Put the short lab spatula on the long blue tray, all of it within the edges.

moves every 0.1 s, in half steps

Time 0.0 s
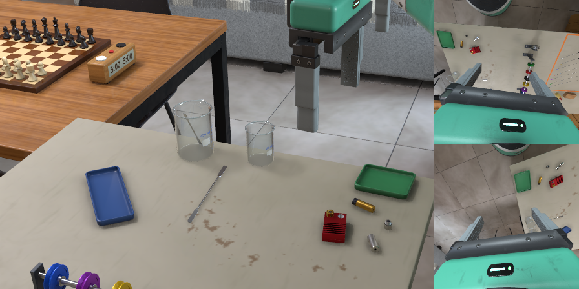C530 R568597518500600500450500414110e653556555 L527583417499600500449499414110e557547331

R502498499 L502498499500500500460
L498504513502496504460e490504510
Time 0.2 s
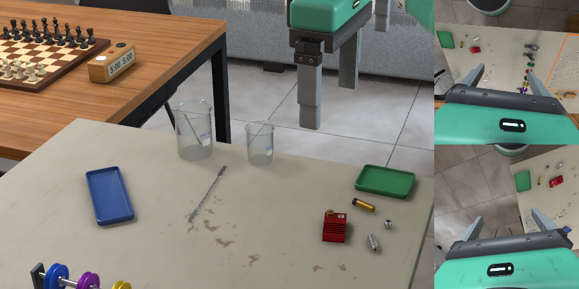C530 R568597518500600500450500414110e652556555 L527583417499600500449499414087e557547331

L490514535507490508460e477510521
L480524559508484511460e471510534
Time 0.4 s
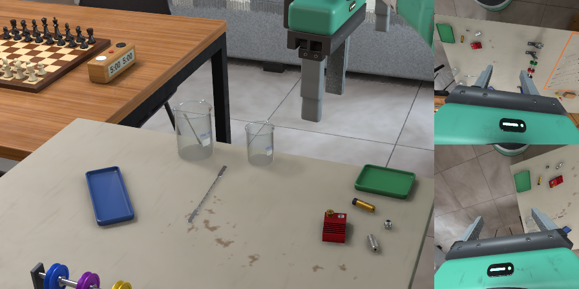C530 R568597518500600500450500414110e652556555 L525586422496600502454500411052e555547332

R503500501 L474532578511478517463e464514547
L472536590513474520500e470506557
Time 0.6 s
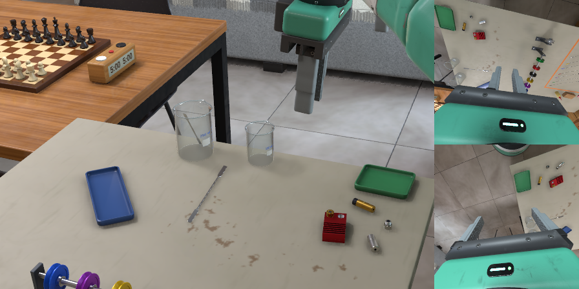C530 R568597518500600500450500414110e652556555 L521590431489599506462501408025e551549337

L468540597514470522500e481492565
L468540600515470524500e487484573
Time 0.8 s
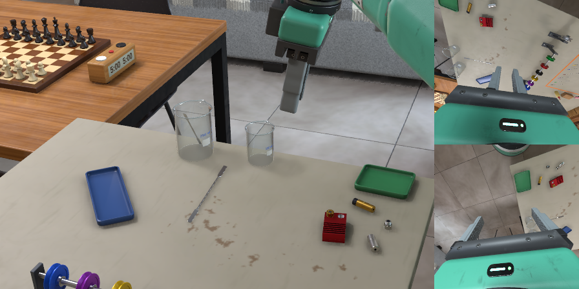C530 R568597518500600500450500414110e653556555 L518593439482598508470502405025e549548344

L468540600517470523500e492484577
L467540598517470523500e495486583
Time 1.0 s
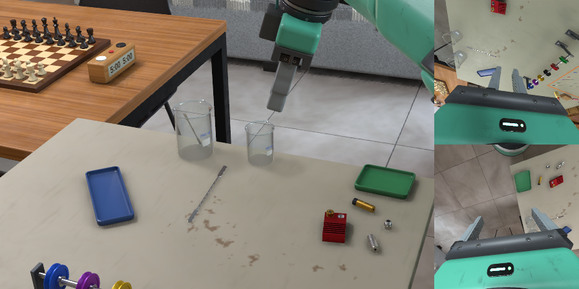C530 R568597518500600500450500414110e653556555 L513599453471595511483507402025e548546352

L466540596515470524500e497488590
L466540596515470524500e499490598
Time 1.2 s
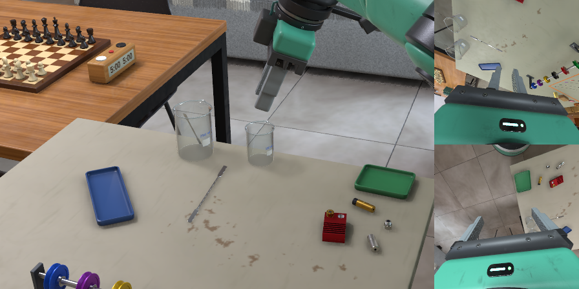C530 R568597518500600500450500414110e653556555 L509603463461591512493511401025e548544362

L467540598516472525500e498500601
L466540596516472525500e487520602
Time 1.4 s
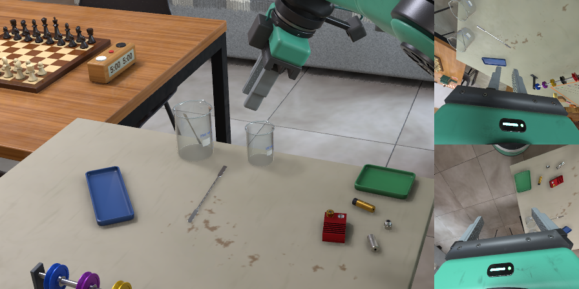C530 R568597518500600500450500414110e653556555 L505608474452587513503516401025e547544373

L466540596517470523500e490528608
L465538594517470523500e498530613
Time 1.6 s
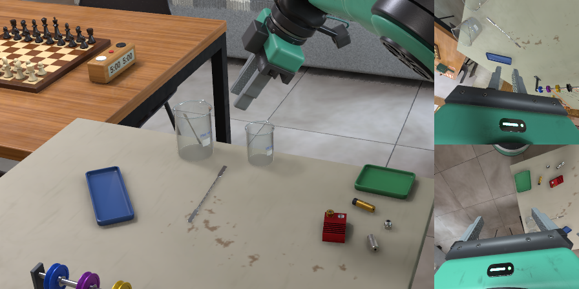C530 R568597518500600500450500414110e653556555 L502611482446583512510521403025e546547385

L467538593515470524500e495544612
L468538592515470524500e499554615
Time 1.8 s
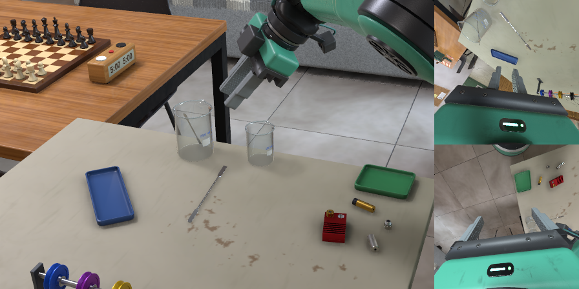C530 R568597518500600500450500414110e653555555 L497617494436576509521529407025e546551397

L468538592516472525500e501566615
L467536591515472524500e507576613
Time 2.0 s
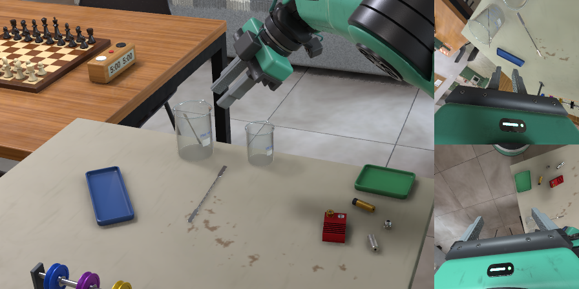C530 R568597518500600500450500414110e653555555 L494620502430571507526534410025e546558409

L469536585514472522500
L473530572513476520500
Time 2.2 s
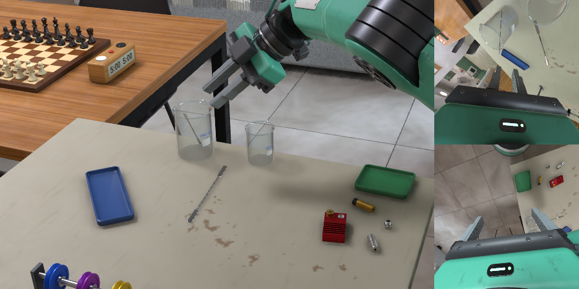C530 R568597519500600500450500414110e653555555 L490625514424565501534542416025e547566421

L480522556511482517500e516572576
L488510532507488512500e506558545
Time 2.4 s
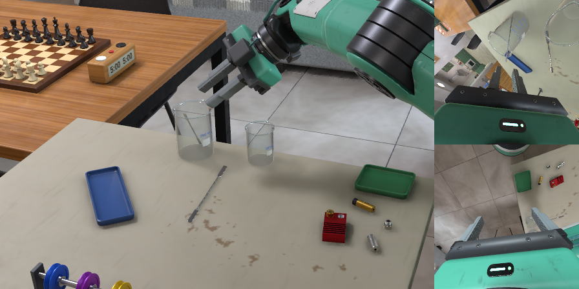C530 R568597519500600500450500414110e653555555 L488627520421561499537547420025e549573429

L494504510e503530521
hold
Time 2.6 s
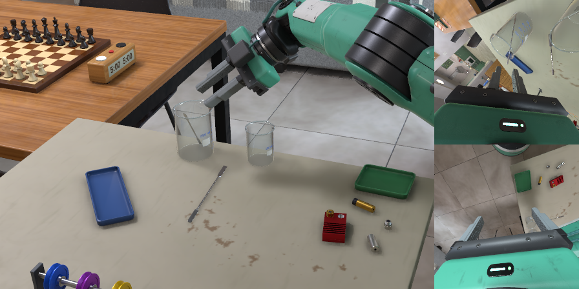C530 R568597519500600500450500414110e653555555 L487628520420559498537548420025e550576431

hold
hold
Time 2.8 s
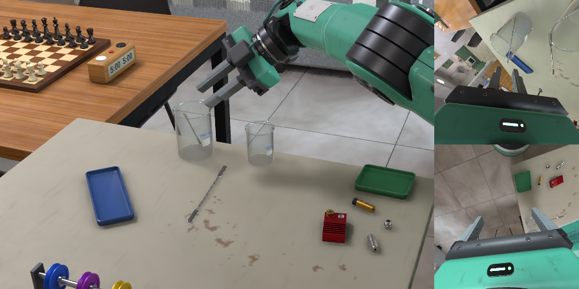C530 R568597518500600500450500414110e653555555 L488628520419559498537548420025e550576431

hold
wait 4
L502496495
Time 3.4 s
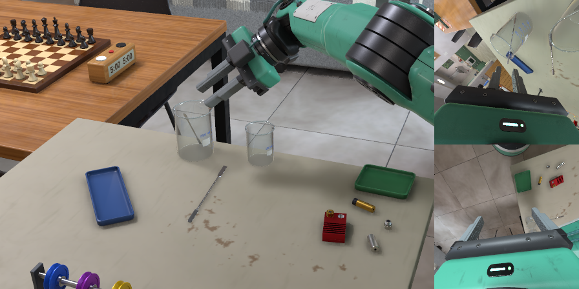C530 R568597519500600500450500414110e653555555 L488628520419559498537548420025e550576431

hold
L502496495
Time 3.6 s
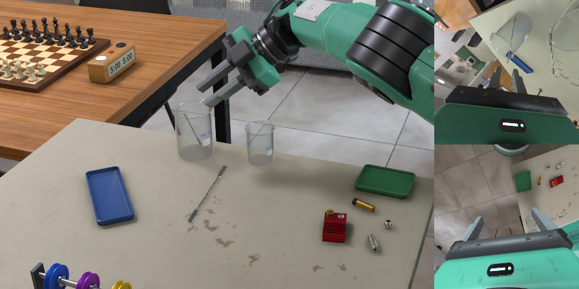C530 R568597519500600500450500414110e653555555 L488627520419559498537548420025e550575431

hold
hold
hold
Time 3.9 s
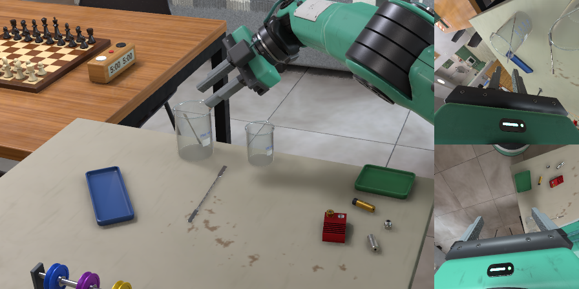C530 R568597519500600500450500414110e653555555 L488627520419559498537548420025e549575431

L491506496502502499493
L479514495
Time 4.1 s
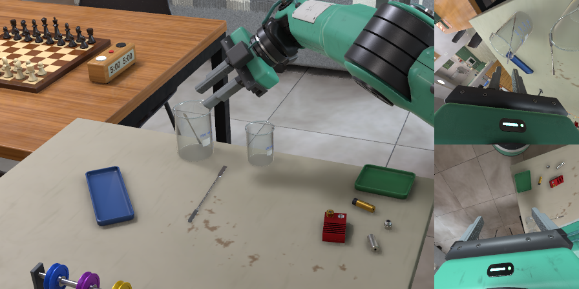C530 R568597519500600500450500414110e653555555 L486628520420559499536548420018e549576431

L469520494500502500500
L465522494500502500500
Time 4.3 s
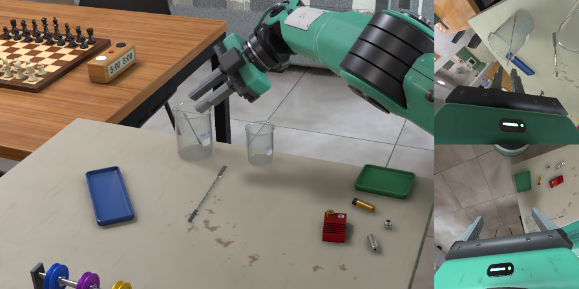C530 R568597518500600500450500414110e653555555 L484630520420559500536548420018e548578431

L469522494
L477518495500502500500e485536497
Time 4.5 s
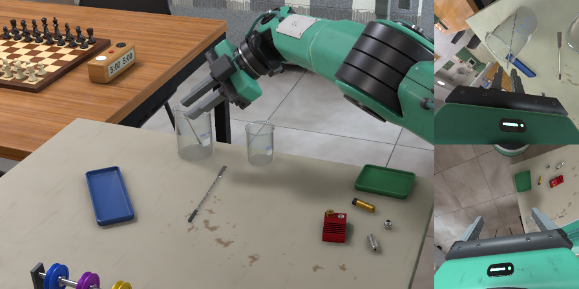C530 R568597519500600500450500414110e653555555 L479633519420560500536548420018e547580431

L485512497e486536499
L492508498e495522503
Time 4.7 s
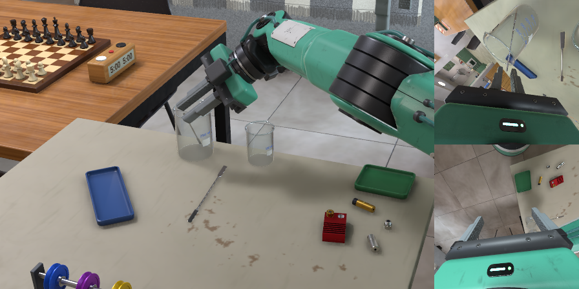C530 R568597519500600500450500414110e653555555 L478635519420560500535548419018e545584430

L498502496
L501498497
hold
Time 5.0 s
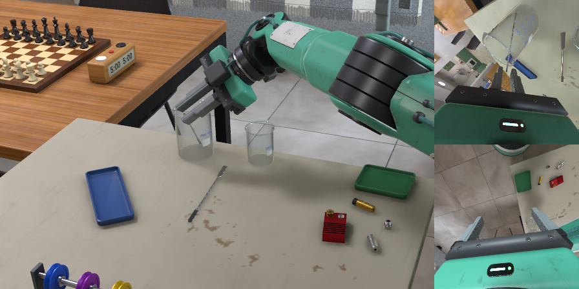C530 R568597519500600500450500414110e653555555 L478635519420560500535548419018e545584430

L501498497500500500482
hold
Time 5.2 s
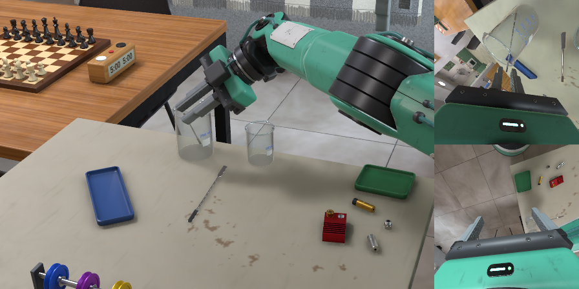C530 R568597519500600500450500414110e653555555 L477635519420560500535548419018e545584430

hold
hold
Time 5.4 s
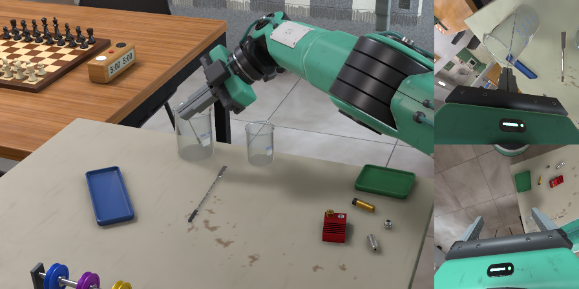C530 R568597519500600500450500414110e653555555 L477635519420560500535548419000e545584430

hold
hold
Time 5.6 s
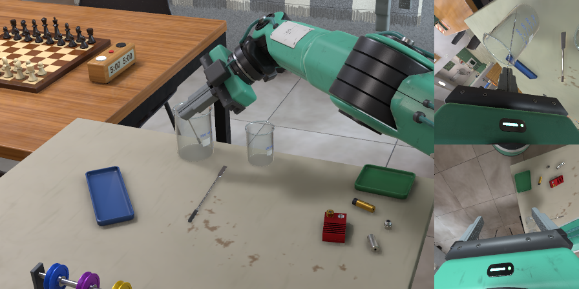C530 R568597519500600500450500414110e653555555 L477635519420560500535548419000e545584430

L499486494
L499470489
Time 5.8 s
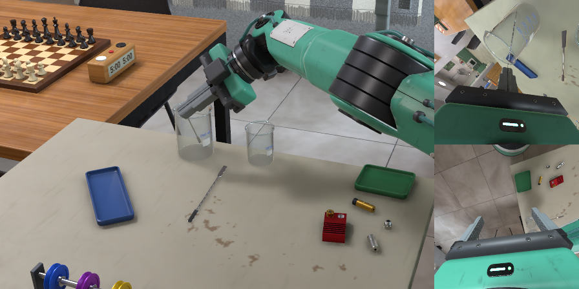C530 R568597519500600500450500414110e653555555 L477634519420560500535548419000e545584430

L496446484
L495428478
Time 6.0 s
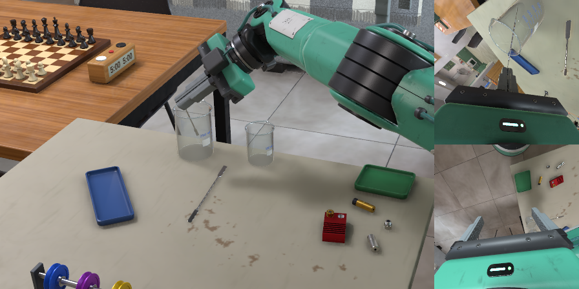C530 R568597519500600500450500414110e653555555 L477629518420560500535548419000e544581428

L494414476e504462477
L493410474e506460481
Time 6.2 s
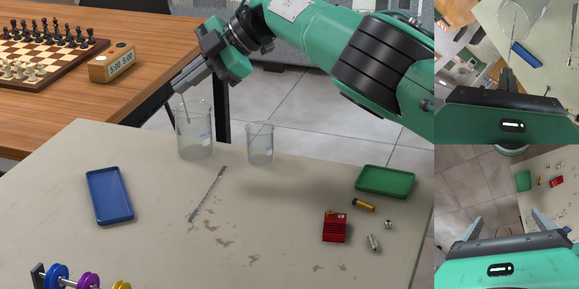C530 R568597518500600500450500414110e653555555 L476620516420560501535548419001e544576425

L494420476e505468484
L495440482e504482491
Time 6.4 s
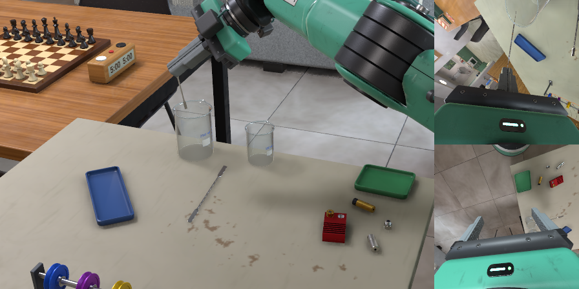C530 R568597518500600500450500414110e653555555 L476610513420560500535548419000e545572423

L497468490e504494498
hold
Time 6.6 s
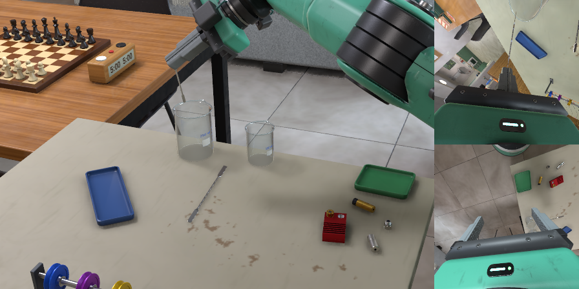C530 R568597519500600500450500414110e653555555 L475607512420560500535548419000e545570422

hold
hold
L495504487508492493500
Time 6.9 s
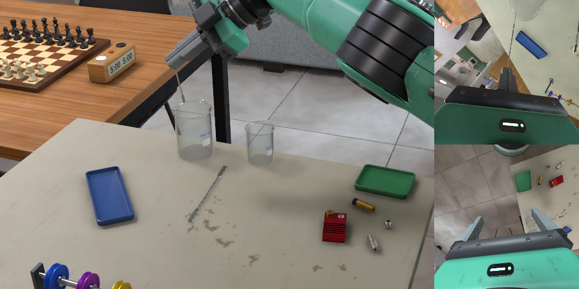C530 R568597519500600500450500414110e653555555 L475607512420560500535548419000e545570422

L487510475516484487500
L476518465522476481500
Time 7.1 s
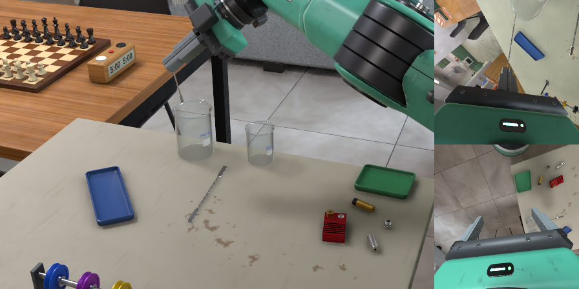C530 R568597519500600500450500414110e653555555 L474608511422562500540550423000e544571421

L472522461526470477500
L468522458529468473500
